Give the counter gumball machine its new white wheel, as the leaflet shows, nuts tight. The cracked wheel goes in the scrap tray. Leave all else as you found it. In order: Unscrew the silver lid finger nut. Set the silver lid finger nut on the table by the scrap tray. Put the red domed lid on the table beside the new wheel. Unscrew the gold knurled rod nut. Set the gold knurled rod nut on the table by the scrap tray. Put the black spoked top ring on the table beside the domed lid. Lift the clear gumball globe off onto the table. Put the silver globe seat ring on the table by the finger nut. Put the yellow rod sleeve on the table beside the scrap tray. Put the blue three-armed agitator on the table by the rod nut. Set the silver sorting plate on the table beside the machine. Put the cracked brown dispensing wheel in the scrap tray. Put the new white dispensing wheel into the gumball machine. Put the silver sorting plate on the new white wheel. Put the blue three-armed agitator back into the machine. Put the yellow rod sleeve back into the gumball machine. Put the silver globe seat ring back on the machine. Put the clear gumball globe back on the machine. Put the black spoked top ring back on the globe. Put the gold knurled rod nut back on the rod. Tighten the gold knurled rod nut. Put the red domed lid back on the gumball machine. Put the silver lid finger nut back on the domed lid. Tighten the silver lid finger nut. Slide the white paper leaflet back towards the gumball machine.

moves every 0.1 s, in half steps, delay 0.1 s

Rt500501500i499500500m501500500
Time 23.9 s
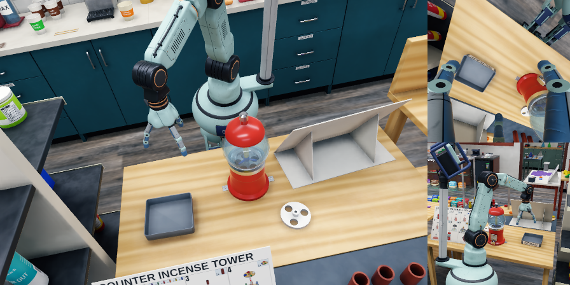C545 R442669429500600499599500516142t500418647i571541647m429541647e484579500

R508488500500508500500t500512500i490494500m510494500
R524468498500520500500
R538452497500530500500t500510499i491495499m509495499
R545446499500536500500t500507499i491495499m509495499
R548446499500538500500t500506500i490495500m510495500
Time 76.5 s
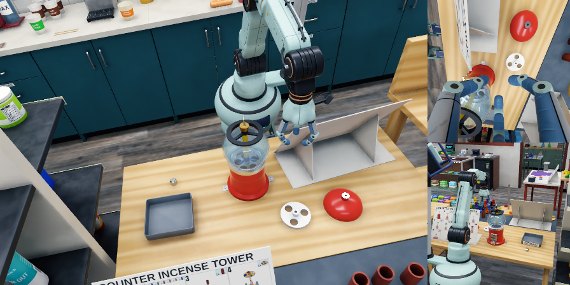C545 R540659412501600500483500402041t500472647i524514646m476514646e525583496

R410442531500468500500
R408444534500466500500
R406448535500468503500
R412456532500470503500
R427470528501476501500
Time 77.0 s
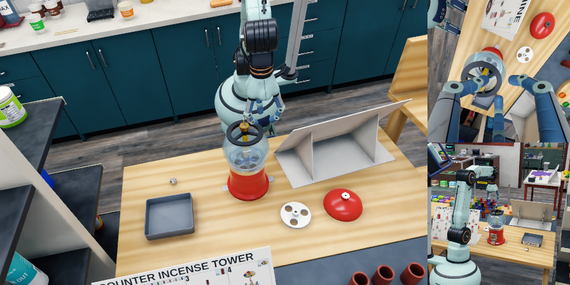C545 R515643421501600500513499401041t500472647i524514646m476514646e520578508

R450492518501484501500
R476522508500492503500
R493550502
R497570500
R500570500
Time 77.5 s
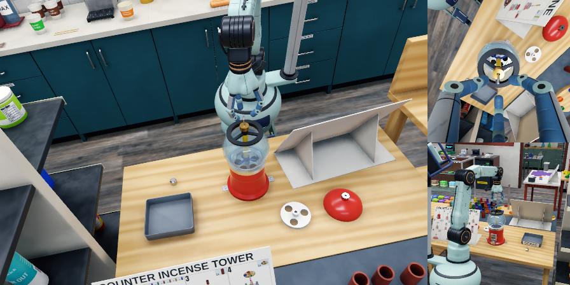C545 R504645425500600500526500404041t500472647i524514646m476514646e520577511

R500554500
R500530500
R500512500
hold
R500500500
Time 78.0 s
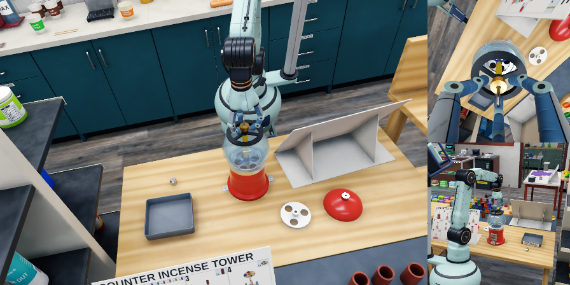C545 R504657425500600500526500403041t500472647i524514646m476514646e519577509

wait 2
Rt500506500i496498500m504498500
hold
Rt500506500i496498500m504498500
Rt500506500i496498500m504497500
Rt500501500i496498500m504497500
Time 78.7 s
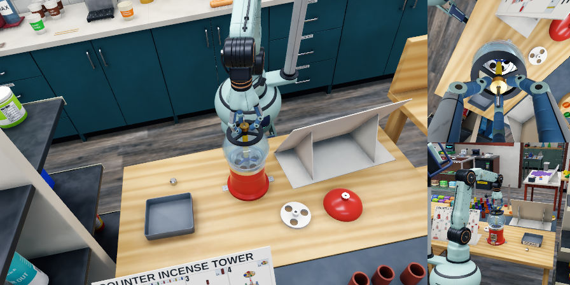C545 R504657425500600500526500403030t500478647i520512646m480512646e519577509

Ri496498500m504497500
Ri501500500m504498500
Rt500503499i499499500m501500500
Rt500510496i490494495m509495495
Rt500516493i482490491m516491491
R500500500500488500500i482490490m517491490
R500500500501466499500m516491491
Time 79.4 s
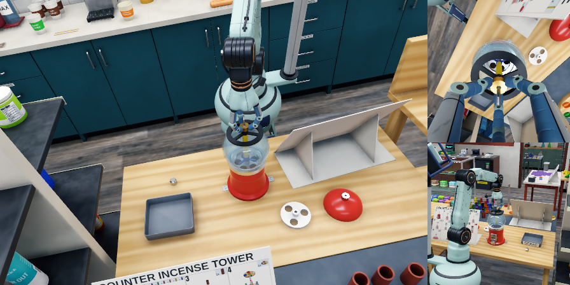C545 R504657425500600500529500404023t500480646i517510646m484508646e519577509

R500498500501442499500i484490491m516492491
R500498500500420500500
R500498500499406499500i484489491
R500498500499400499500t500514493i483488490m518492490
R500498500500400500500t500516492i481487488m520491488
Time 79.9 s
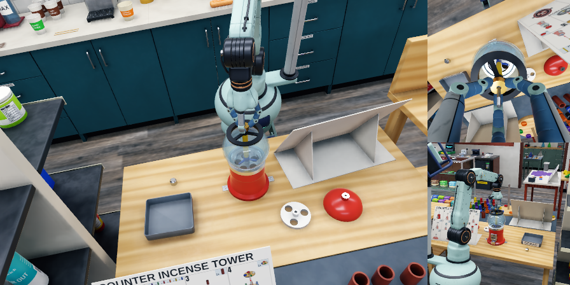C545 R504657425500600500581500441023t500480646i517511646m484508646e519577509

R500498500500400500500t500518491i479486486m522489486
R500498500501402499500t500519491i477485486m523489486
R499498501500402500500
R497498500500400500500t500518491
R499498501499400499500
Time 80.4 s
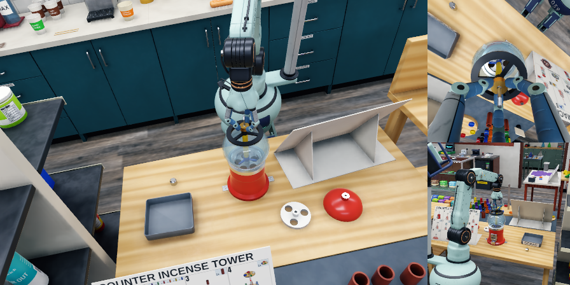C545 R504657425500600500592500538022t500481646i517511646m484509646e519577509

R499498501500400497500
R497498500500402500500i478484485
R497498500500422500500
R497498500500462500500
Ri478483485m524489485
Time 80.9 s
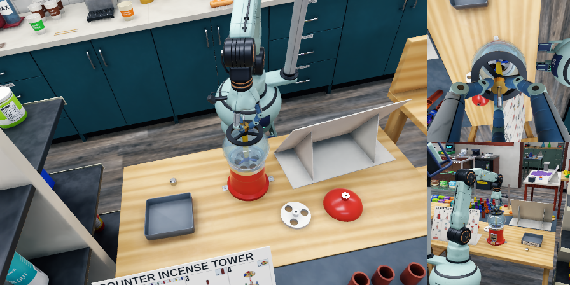C545 R505657425500600500545500589022t500481646i516511646m484509646e519577509

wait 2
Rt500509496i488491494m513494494
Rt500501500i499500500m500499500
R497498500500504500500t500498500i502501500m498501500
R497498500500512500500t500496500i504502500m497502500
R499500499500548500500t500493499i507502499m494503499
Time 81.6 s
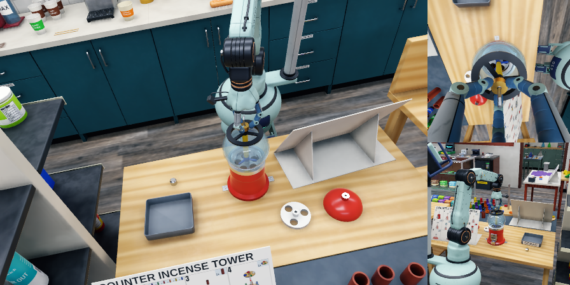C545 R504657425500600500545500589027t500479646i518513647m481510647e519577509

R500500500499586501500t500493500i506502500m494504500
R500500500500606503500i504501500m496503500
R500500500501610501500
R500500500500610500500
R500500500500610500500
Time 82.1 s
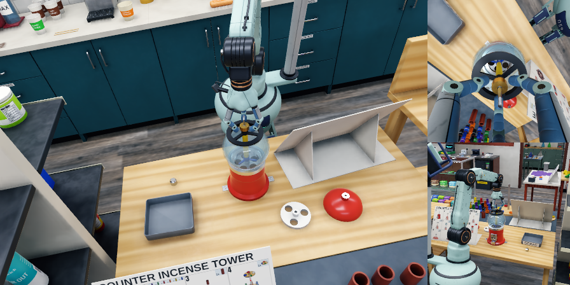C545 R504657425500600500593500536040t500472646i524515646m475514646e519577509

R500500500500610500500
R500500500501610501500
R500500500501608501500
R500500500499608501500
R500500500499610501500
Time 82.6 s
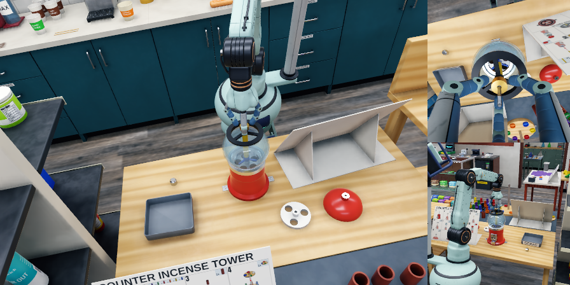C545 R504657425500600500573500431041t500472646i524515646m475514646e519577509

R500500500500610500500
R500500500500610500500
R500500500500612500500
R500500500500608500500
R500500500501610501500
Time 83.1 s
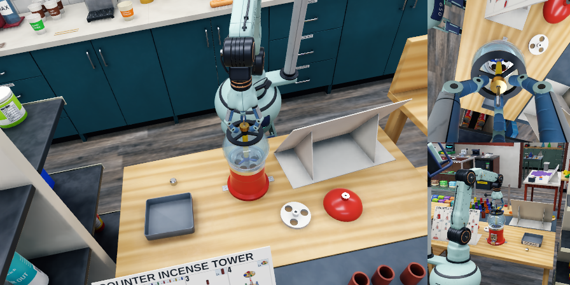C545 R504657425500600500478500402041t500472646i524515646m475514646e519577509

R500500500501610501500
R500500500499610501500
R500500500499610501500
R500500500500610500500
R500500500500610500500
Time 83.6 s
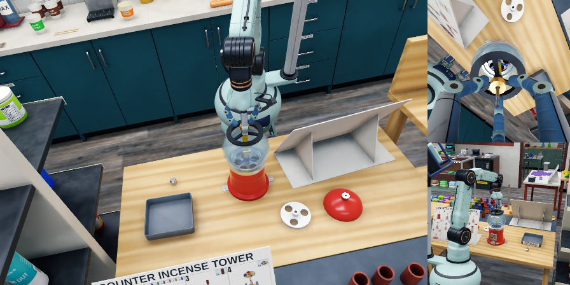C545 R504657425500600500405500467041t500472646i524515646m475514646e519577509

R500500500501610501500
R500500500500610503500
R500500500500610503500
R501500501500610500500
R500500500500612500500
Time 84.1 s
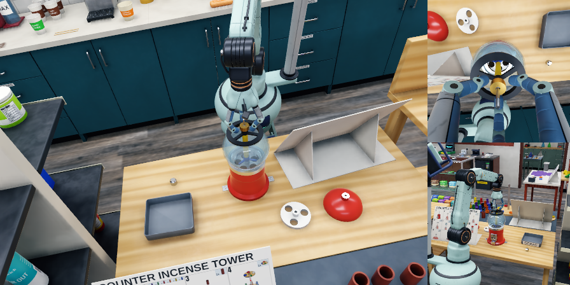C545 R504657425500600500423500564041t500472646i524515646m475514646e519577509

R500500500499610501500
R500500500500600503500
R500500500500562500500
R500500500500522500500
R500500500
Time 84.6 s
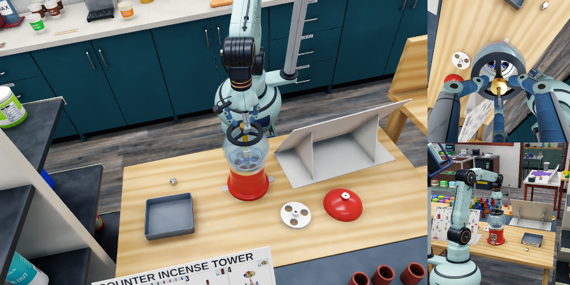C545 R504657425500600500490500600041t500472646i524515646m475514646e519577509

hold
R500500500500500500500t500504500i497498500m504498500
R500500500
R500500500500498500500t500504500i497498500m504498500
Rt500504500i497498500m504498500
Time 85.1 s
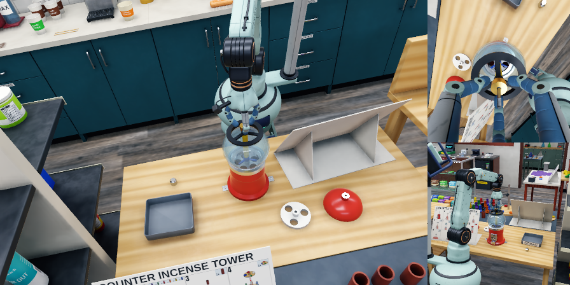C545 R504657425500600500492500600034t500475646i522513646m478513646e519577509

R500500500500498500500t500504500i497498500m504498500
Rt500504500i497498500m504497500
R500500500500498500500t500504500i497498500m500499500
Rt500499500i496498500m499500500
R500500500500498500500i499499500
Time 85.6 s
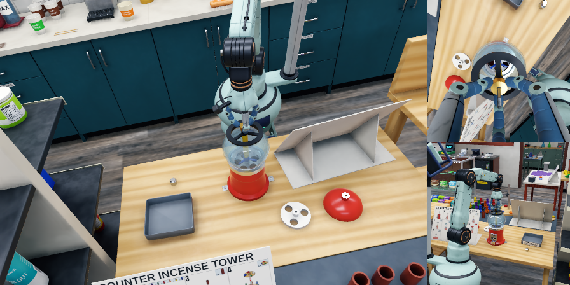C545 R504657425500600500490500600027t500480647i518511646m481511647e519577509

R500500500500498500500t500507497i492495496m511494495
R500500500500490500500t500514494i485491491m518490491
R500500500500454500500i486492492m516491492
R500500500500414500500t500513495i484491492m518490491
R500500500501396499500t500514494i484491491m519489490
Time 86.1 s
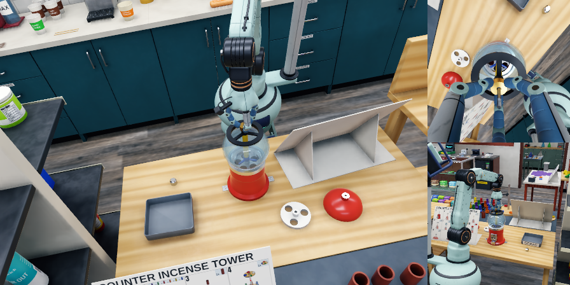C545 R504657425500600500466500594023t500481646i516510646m482510646e519577509

R500500500500392497500t500516493i482489489m521488488
R500500500499390499500t500517491i479488487m523487486
R499500501500392500500t500518491m525486485
R499500501500392500500
R497500500501392499500
